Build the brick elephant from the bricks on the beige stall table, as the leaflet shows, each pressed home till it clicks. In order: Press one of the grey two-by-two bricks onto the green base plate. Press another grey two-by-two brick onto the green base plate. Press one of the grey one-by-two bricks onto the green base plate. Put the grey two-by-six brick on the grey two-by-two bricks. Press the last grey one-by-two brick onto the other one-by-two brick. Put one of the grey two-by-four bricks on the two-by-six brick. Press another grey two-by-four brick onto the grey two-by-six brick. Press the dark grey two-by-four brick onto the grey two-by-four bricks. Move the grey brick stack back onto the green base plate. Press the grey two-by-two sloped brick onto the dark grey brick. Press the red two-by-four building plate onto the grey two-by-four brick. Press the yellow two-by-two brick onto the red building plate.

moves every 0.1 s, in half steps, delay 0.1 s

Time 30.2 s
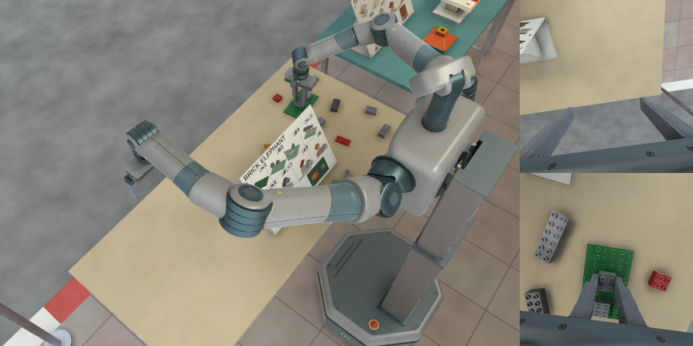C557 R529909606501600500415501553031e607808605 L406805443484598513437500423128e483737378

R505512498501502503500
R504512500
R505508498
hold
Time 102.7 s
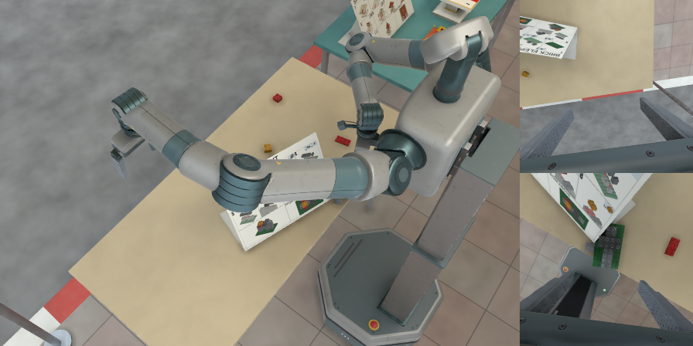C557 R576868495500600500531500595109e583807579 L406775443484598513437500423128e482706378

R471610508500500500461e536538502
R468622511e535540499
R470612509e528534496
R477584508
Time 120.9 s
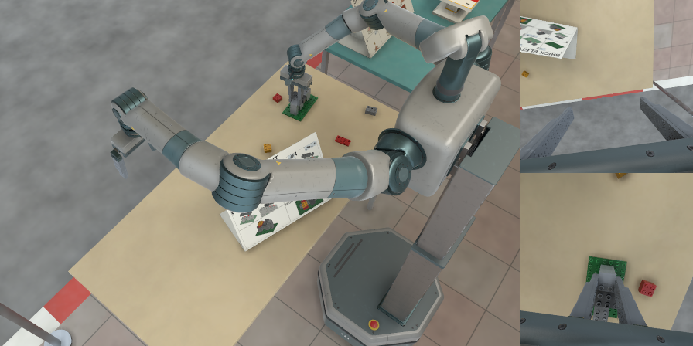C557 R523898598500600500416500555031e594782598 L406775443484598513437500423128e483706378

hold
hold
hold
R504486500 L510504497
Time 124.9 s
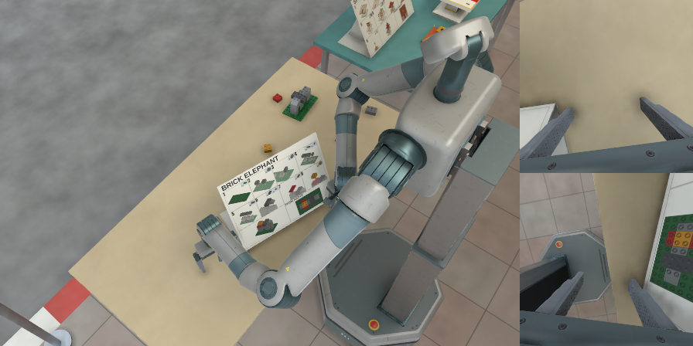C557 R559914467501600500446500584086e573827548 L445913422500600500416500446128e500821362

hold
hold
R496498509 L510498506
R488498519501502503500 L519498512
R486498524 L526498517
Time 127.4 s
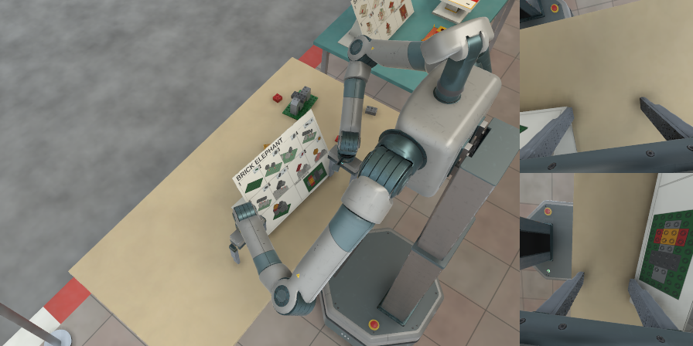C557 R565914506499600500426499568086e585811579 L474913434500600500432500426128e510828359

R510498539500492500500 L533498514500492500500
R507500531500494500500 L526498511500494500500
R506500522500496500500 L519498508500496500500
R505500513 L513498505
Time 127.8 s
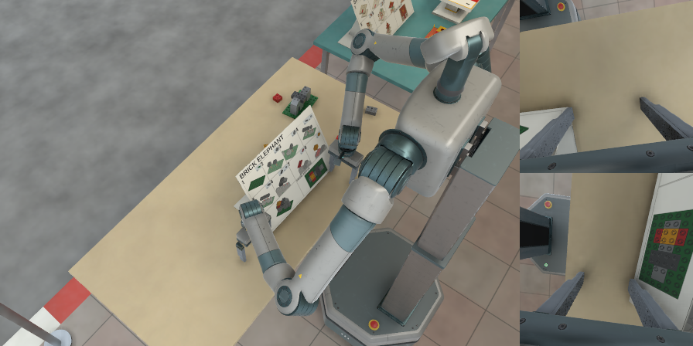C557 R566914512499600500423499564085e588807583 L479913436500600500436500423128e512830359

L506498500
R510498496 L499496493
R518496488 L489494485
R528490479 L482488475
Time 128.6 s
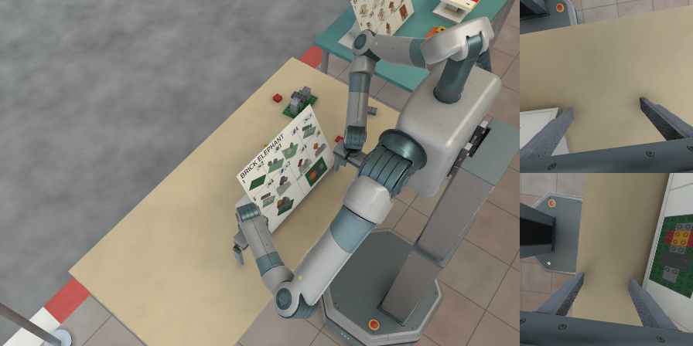C557 R571912509500600501423499564086e589809584 L476911432500600500436500423128e512828356

hold
hold
R507486505 L499478493
R514472514500498500500e503474519 L495452487
R535460540500494500500e540470544 L488410476
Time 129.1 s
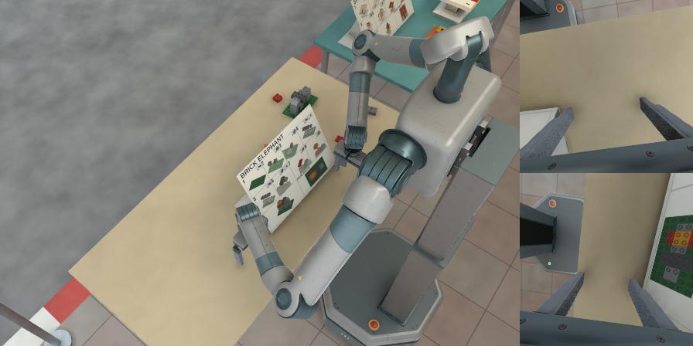C557 R571912509500600500423499564086e589809584 L476911431500600500436500423128e511827356

R556460570500492500500e579468567 L482376469
R572466599500488500500e625470585 L476350462
R571474617500486500500e646466587 L477338460
R547482627500486500500e648462577 L476334458
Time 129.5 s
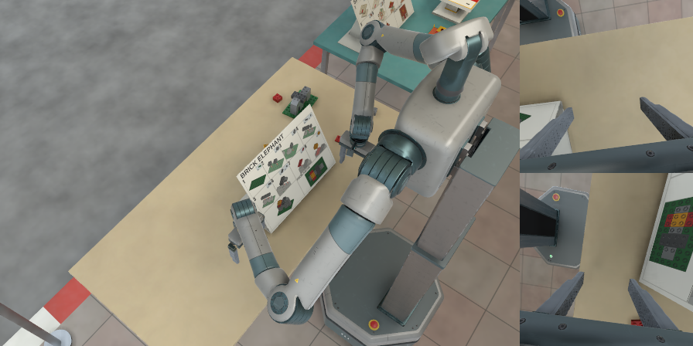C557 R578905518500600500420500561086e600804593 L473893427500600500436500423128e507816349

R515486633500486500500e617446563 L476336458
R475488630500486500500e569432548 L477352460
R448490623500486500500e525426534 L481374466
R441502603500488500500 L486406475
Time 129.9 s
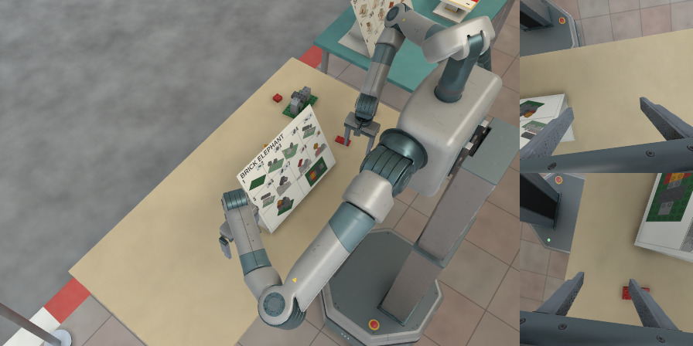C557 R583903540500600500416500554086e621796604 L468867420499600500436500423128e501796341

R447514582500490500500 L492436484
R467524554 L497464490
R483526530
R495518511
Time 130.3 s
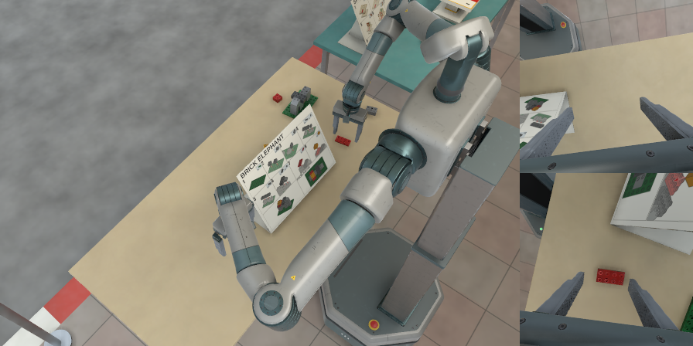C557 R574904555500600499412500548086e621789607 L466854417500600500436500423128e499785338

hold
hold
hold
R502500501
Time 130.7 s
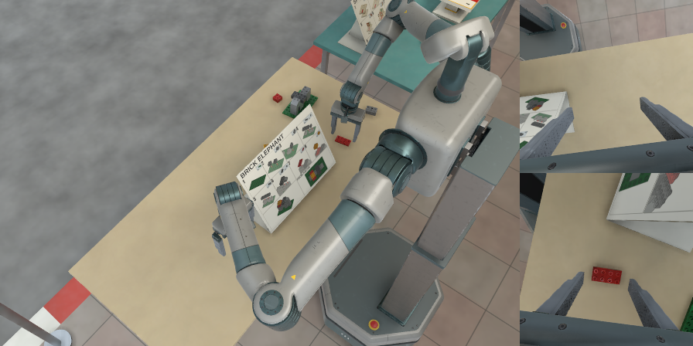C557 R573907556500600500412500548086e620790607 L466854417500600500436500423128e499784338

hold
L505498498
hold
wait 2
R503514499 L503498499
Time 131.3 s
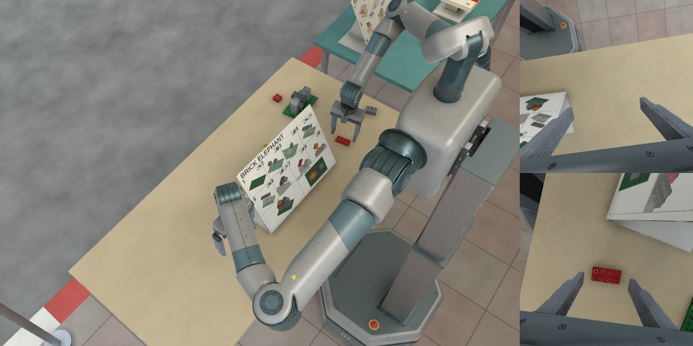C557 R573907556500600500412500548086e620790606 L466854416500600500436500423128e499784338

R503530499501500498500
R503542499
R502542501
R502532501
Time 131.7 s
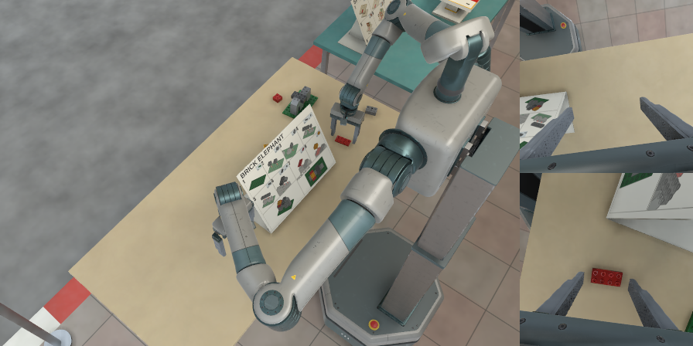C557 R573911556501600500412501548086e619792605 L466854416500600500436500423128e499784338

R504520502
hold
R503502499501500503460
R503500499502500501460
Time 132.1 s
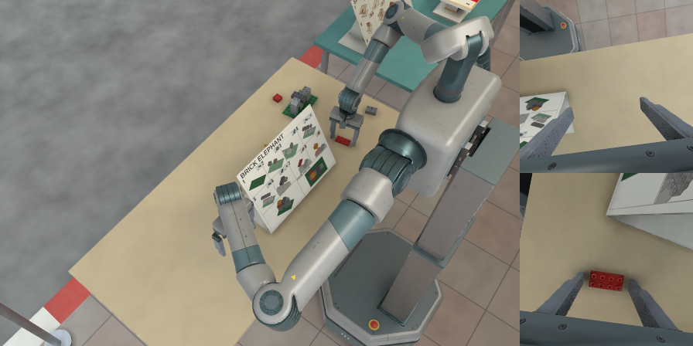C557 R573915556501600500412501548086e619795604 L466854416500600500436500423128e499784338

R503500499500500500460
R502500501500500500490
R502496501500500500490
R502482501500500500490e496486505
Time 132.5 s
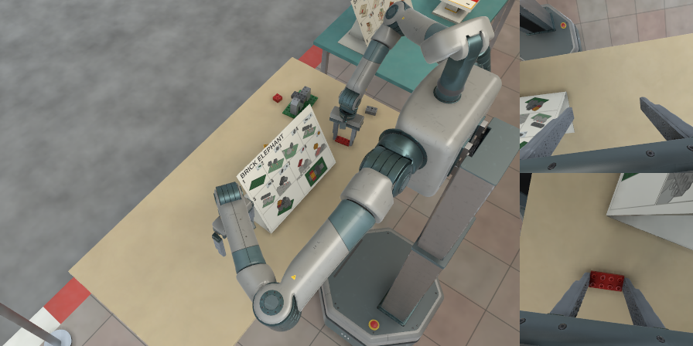C557 R573915556501600500412500548063e619795604 L466854416500600500436500423128e499784338

R500464506e498472510
R485442526500502500500e500450517
R467428554e502432522
R447426582500504500500e498426521
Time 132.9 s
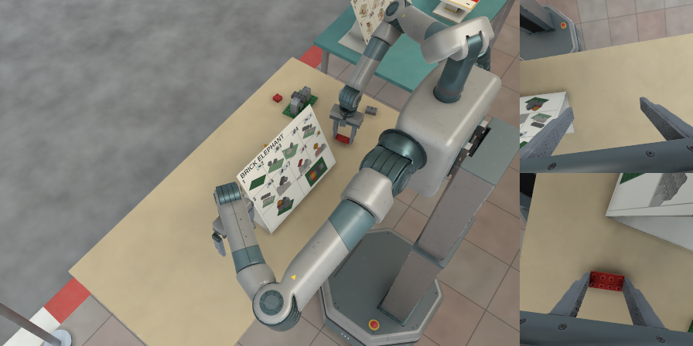C557 R572911557501600501412500548063e619792605 L466854416500600500436500423128e499784338

R434434603e495430517
R426444617500504500500e491442511
R422450622500504500500e484450507
R422454624e480460502
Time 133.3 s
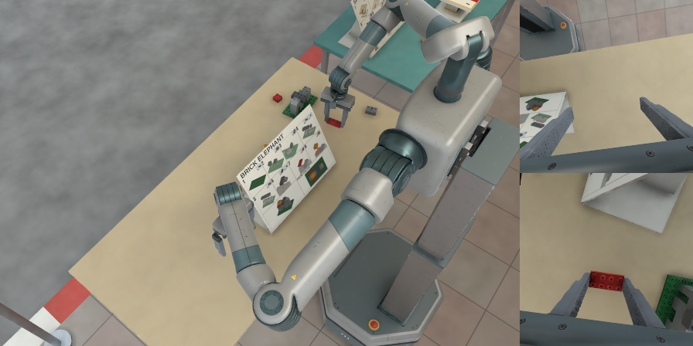C557 R562900572501600500413501550063e619780609 L466854416500600500436500423128e499784338

R419456625501504503500e475470498
R419458625501504503500e470482494
R422462624502506501500e463490489
R424470618e457502484
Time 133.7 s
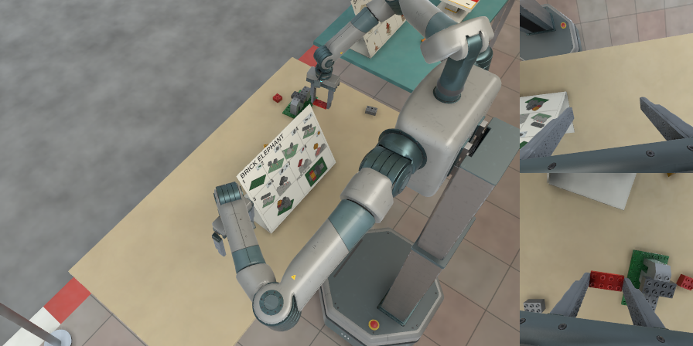C557 R549893593501600500414501552063e615775609 L466854416500600500436500423128e499784338

R433486607502504501500e452514480
R448510580
R467530555
R483540530
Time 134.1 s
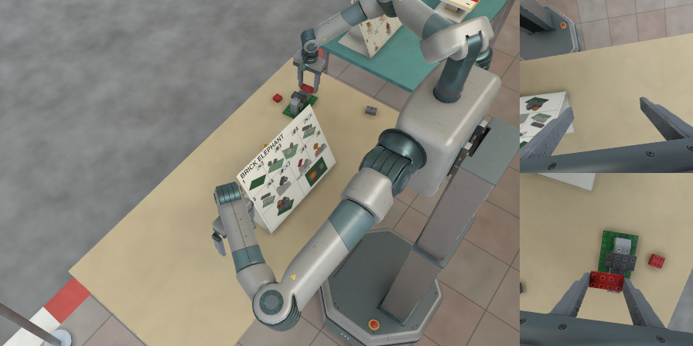C557 R537890611501600500416501554063e608776606 L466854417500600500436500423128e499784338

R497538514
hold
hold
R503502499
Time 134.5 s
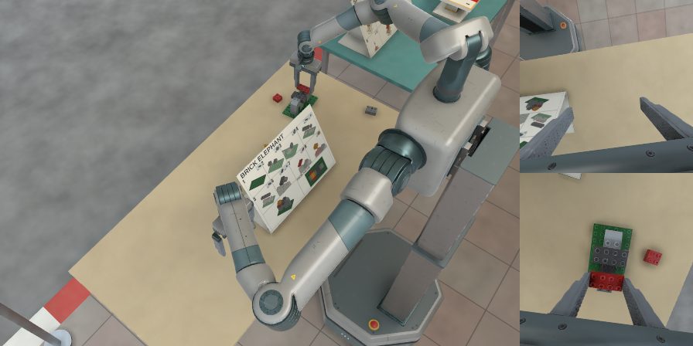C557 R534896615501600500416500554063e605781604 L466854416500600500436500423128e499784338

R503500499
hold
hold
R503504499499502502500
R504510502
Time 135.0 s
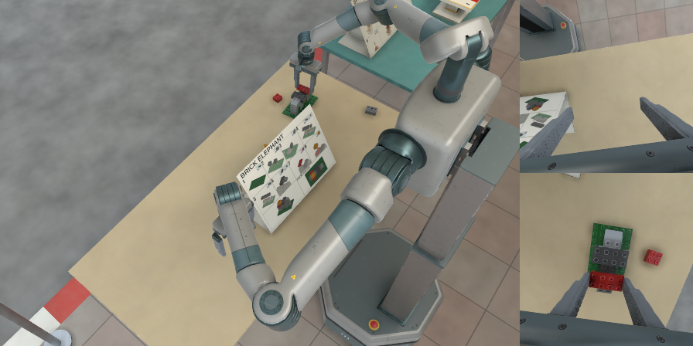C557 R534896615500600501416500554063e605781604 L466854416500600500436500423128e499784338

R504514502
R504512502
R503506497
hold
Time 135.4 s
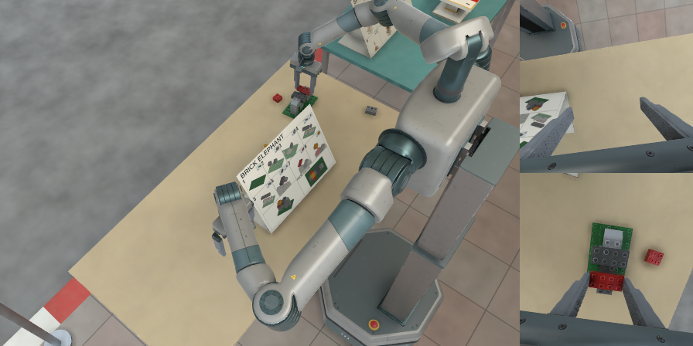C557 R534898615500600500416500555063e605783603 L466854416500600500436500423128e499784338

R506502500
R505502504
R502502505
R499502502
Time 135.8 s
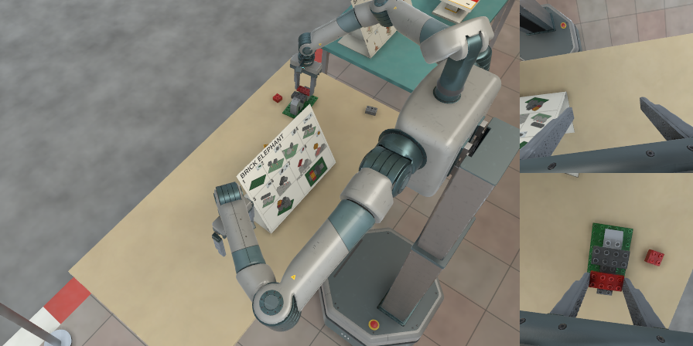C557 R534898615500600500416500555063e605783603 L466854416500600500436500423128e499784338

R499502497
R502502494500500500500
hold
R503504499
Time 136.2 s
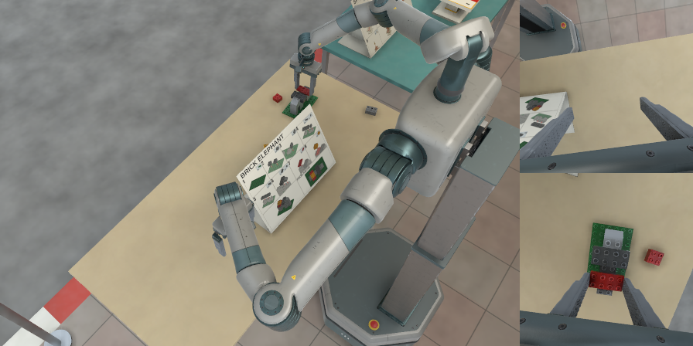C557 R534898615500600500416500555063e604783603 L466854416500600500436500423128e499784338

R504514500
R504522500
R504524500
R504518500
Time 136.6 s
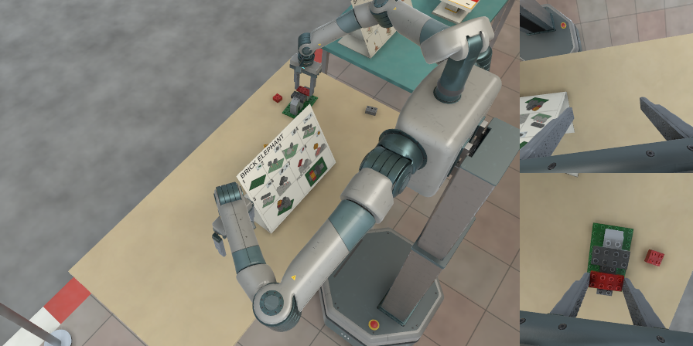C557 R534899615500600500416500555063e604784603 L466854416500600500436500423128e499784338

R504510500
R504502500
hold
hold
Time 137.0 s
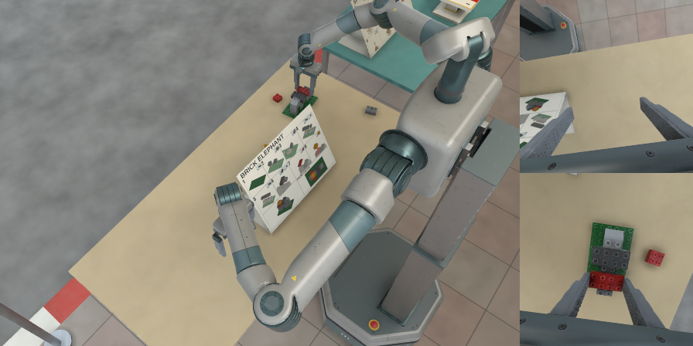C557 R534899615500600500416500555063e604784603 L466854416500600500436500423128e499784338

hold
hold
hold
hold
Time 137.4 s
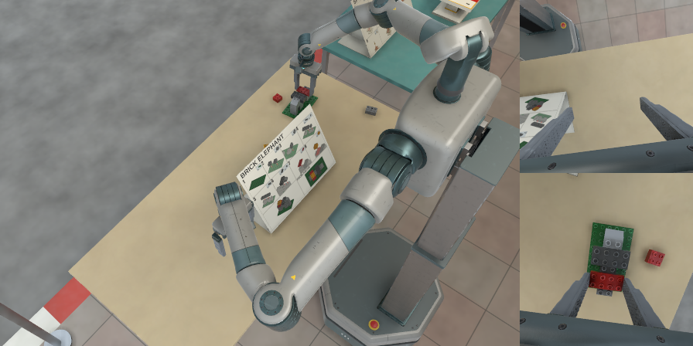C557 R534899615500600500416500555063e604784603 L466854416500600500436500423128e499784338

R503500499500500500515
hold
hold
hold
R503488499
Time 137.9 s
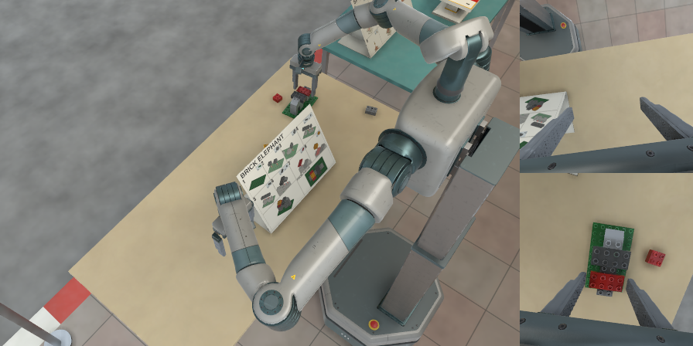C557 R534900615500600500416500555078e604784603 L466854417500600500436500423128e499784338

R504468500
R499448493500498500500
R490434481500494500500
R472444452500486500500
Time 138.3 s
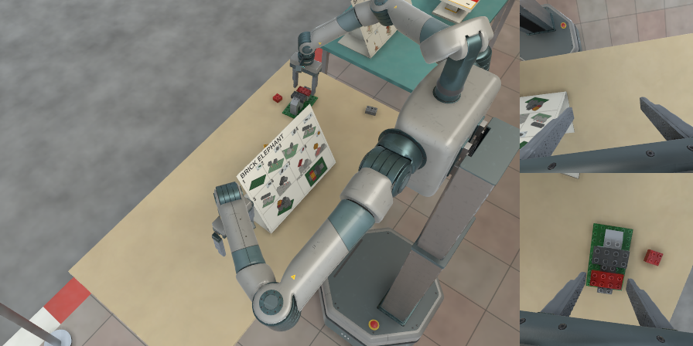C557 R534896615500600500416500554078e605781604 L466854416500600500436500423128e499784338

R450464417500476500500e453478483
R432492386498468499500e426498465
R420514368498464499500e410514450
R418528363500462500476e401528440
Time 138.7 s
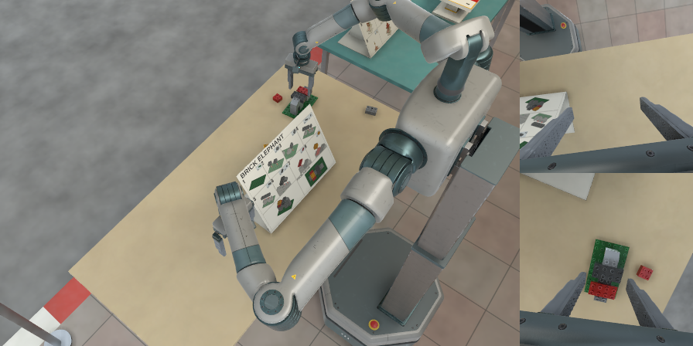C557 R527889604500600500411500545078e600777603 L466853417500600500436500423128e499784338

R418536361500460500500
R418536361500460500500
R418534361500460500500
R418536363499462502500
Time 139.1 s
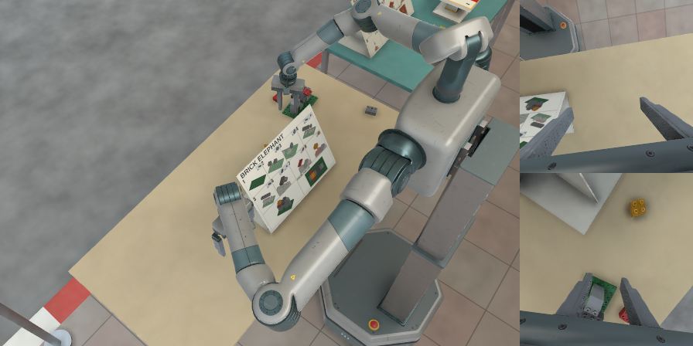C557 R513894581501600500403501524054e584781592 L466854416500600500436500423128e499784338

R419536365499462502500
R425536377499466502500
R436536392499470502500
R453534418499478502500
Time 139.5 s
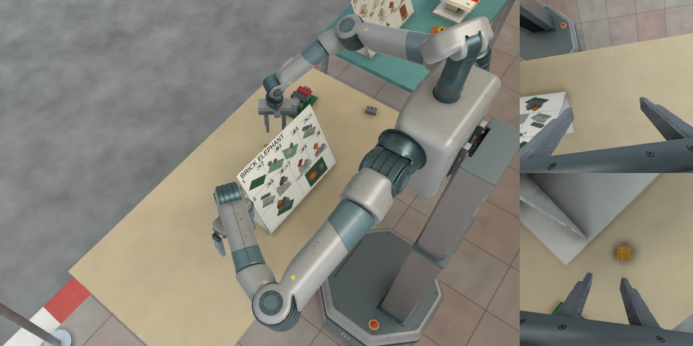C557 R499901559501600500400501502054e570789577 L466854416500600500436500423128e499784338

R472530447501484503500
R485522472
hold
hold
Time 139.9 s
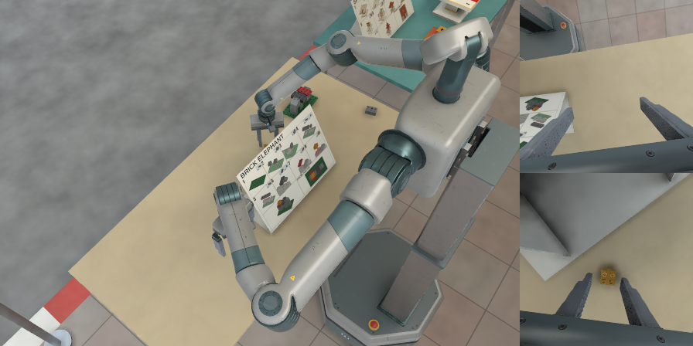C557 R492906548500600500400500491054e563794566 L466854416500600500436500423128e499784338

R503500499500500500500
hold
hold
R503510503
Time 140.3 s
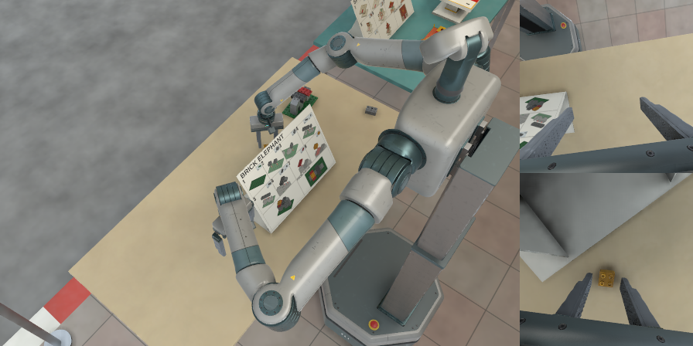C557 R492907547500600500400500491054e563795565 L466854416500600500436500423128e499784338

R501524507500498500500
R501534507
R500532504
R504524502
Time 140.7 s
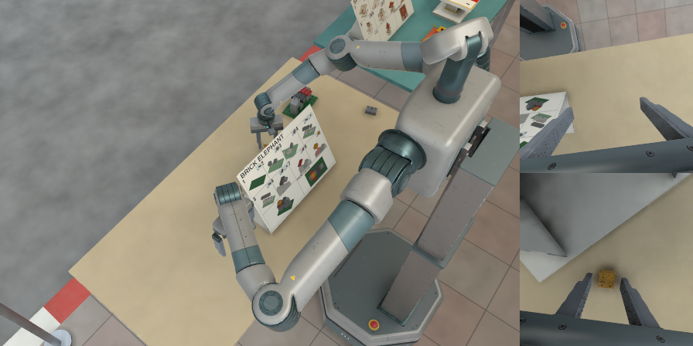C557 R492910548500600500400500490054e563797563 L466854416500600500436500423128e499784338

R504516502
hold
R503502499500500500460
R503498499500500500460
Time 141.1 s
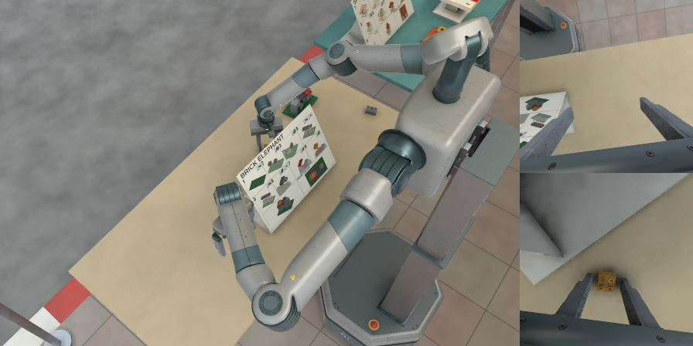C557 R492914548500600500401500490054e563800561 L466854416500600500436500423128e499784338

R503498499500500500460
hold
R504494502
R506478502
R510458508499502502500
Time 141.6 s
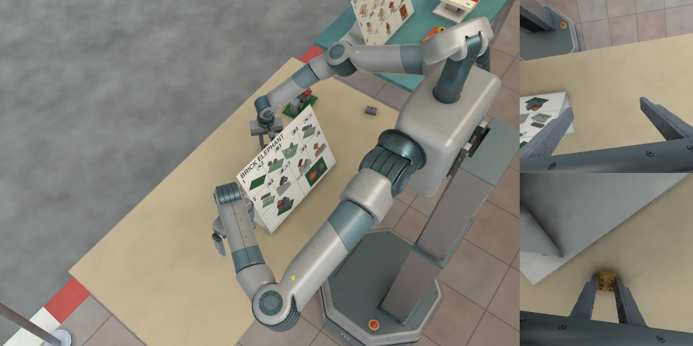C557 R492914548501600500401501490031e563800561 L466854416500600500436500423128e499784338

R523434533499510502500
R543422565500520500500e535432583
R564424597498528499500e554430600
R579432619498534499500
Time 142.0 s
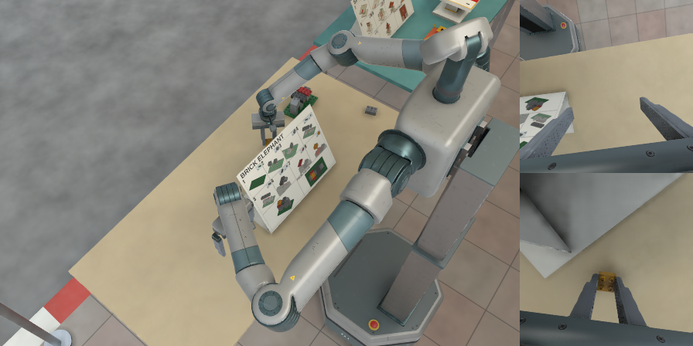C557 R494906553500600501400500494031e566793570 L466854416500600500436500423128e499784338

R589444631498538499500
R592450635498540499500
R591454637501540498500
R589454636501540498500
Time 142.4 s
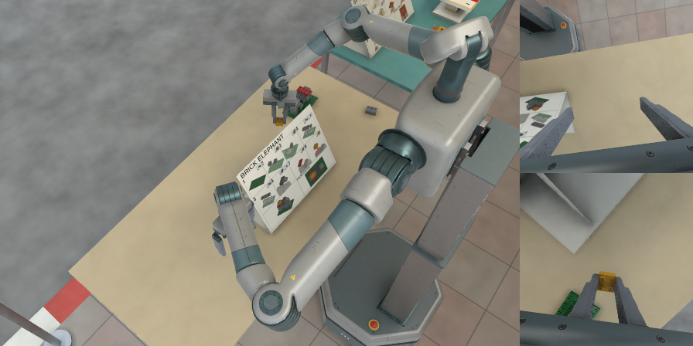C557 R507896573499600500401500515031e579783588 L466854417500600500436500423128e499784338

R589454636501540498500
R589458636500540500500
R587466631500538500500
R581480619500536500500e569482537
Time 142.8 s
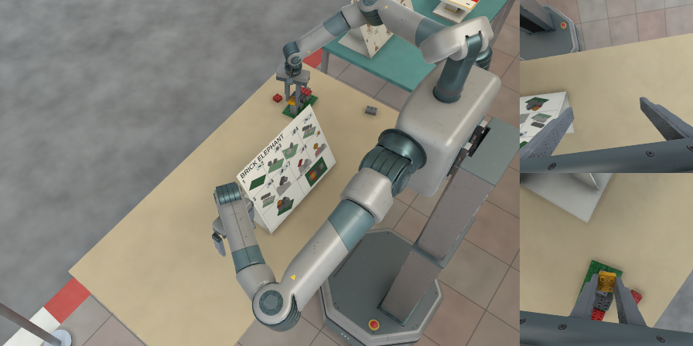C557 R522888595500600500407500537031e595777600 L466854416500600500436500423128e499784338

R565504596500528500500e547502521
R545526570500520500500
R527540539
R512540518
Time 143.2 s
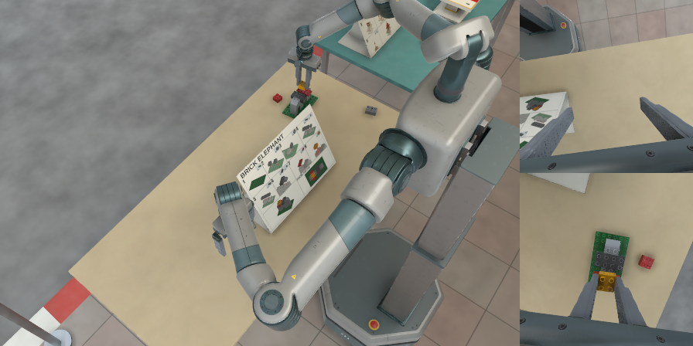C557 R533888613500600499415500553031e606776605 L466854417500600500436500423128e499784338

R505526504502502501500
R503512499
hold
hold
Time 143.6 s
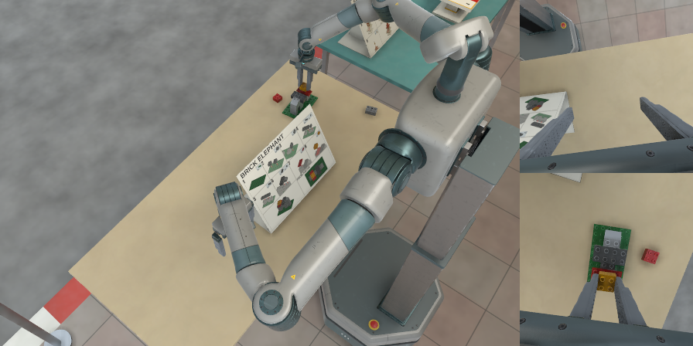C557 R534893615500600500416500555031e606779604 L466854417500600500436500423128e499784338

hold
hold
R502506501
R502512501
R502514501
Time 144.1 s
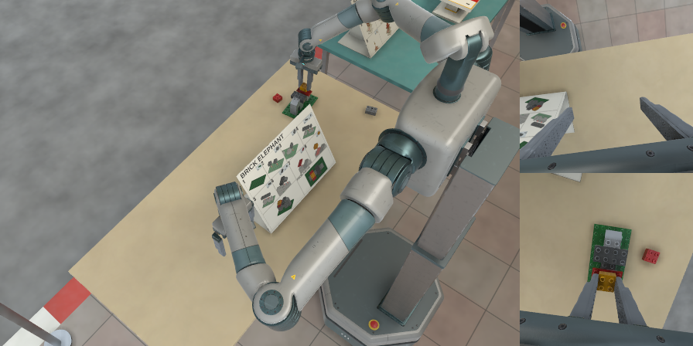C557 R534893615500600500416500555031e606779604 L466854416500600500436500423128e499784338

R502510501
R503504499
R503502497
R506500500
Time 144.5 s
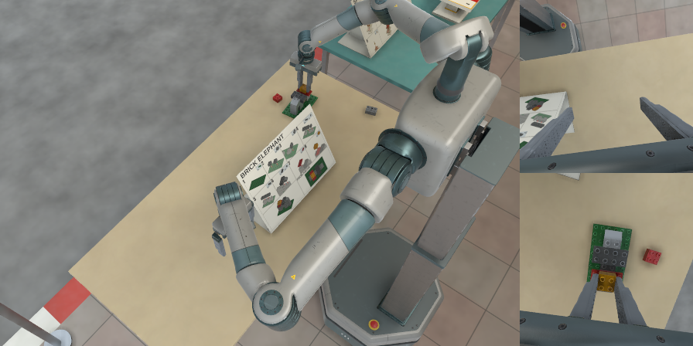C557 R534896615500600500416500555031e605781604 L466854416500600500436500423128e499784338

R505500504
R502500505
R497500503
R499502497
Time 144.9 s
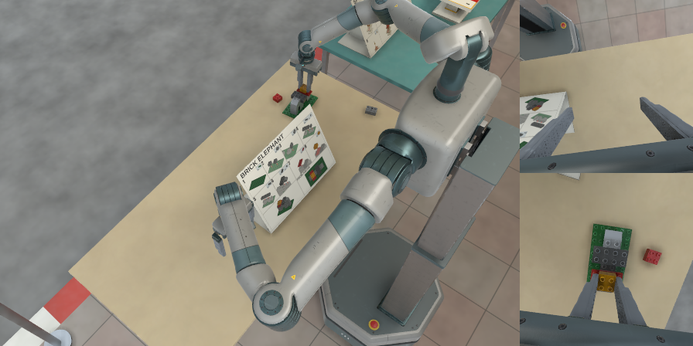C557 R534896615500600500416500555031e605781604 L466854416500600500436500423128e499784338

R501502492
R504502495
R505504498
R504514500498500499500
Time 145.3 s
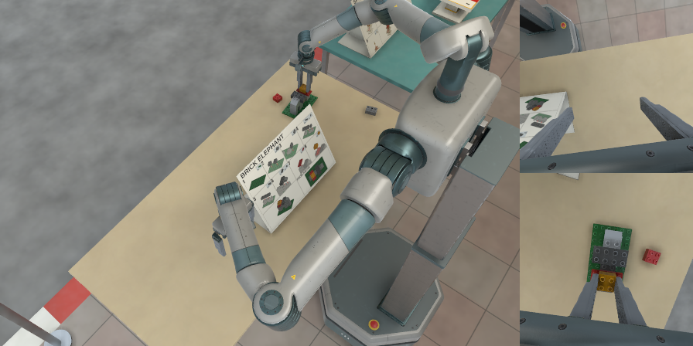C557 R534896615500600501416500555031e605781604 L466854416500600500436500423128e499784338

R504522500
R504524500
R504518500
R504510500
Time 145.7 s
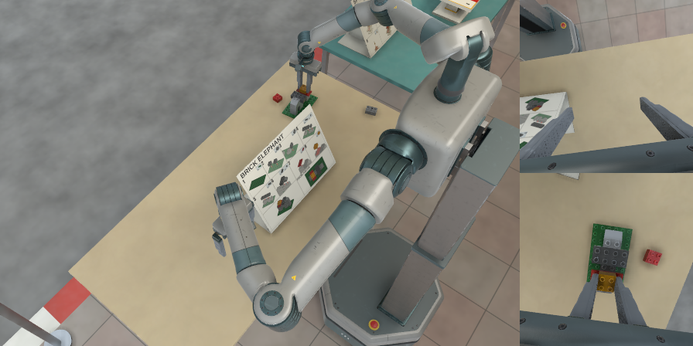C557 R534896615500600500416500555031e604782603 L466854416500600500436500423128e499784338

R504502500
hold
R504500500
hold
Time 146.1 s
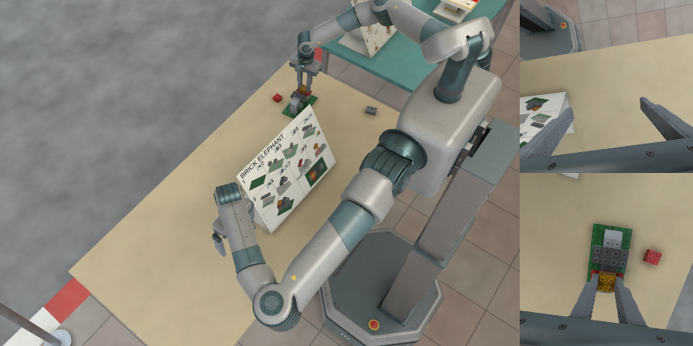C557 R534896615500600500416500555031e604782603 L466854416500600500436500423128e499784338

hold
R504500500500500500515
hold
hold
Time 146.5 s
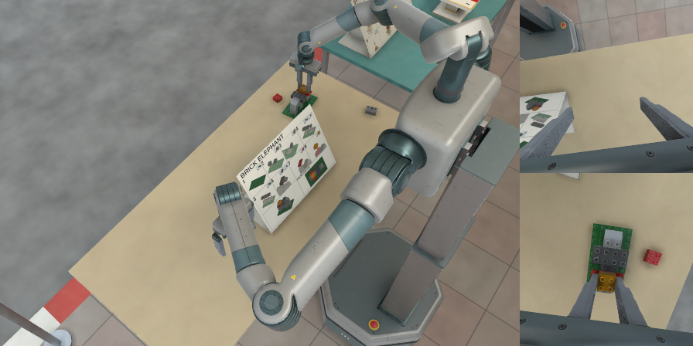C557 R534897615500600500416500555046e605782603 L466854416500600500436500423128e499784338

hold
R502496501
R502482501
R504462502500500500540
R508428507500500500540
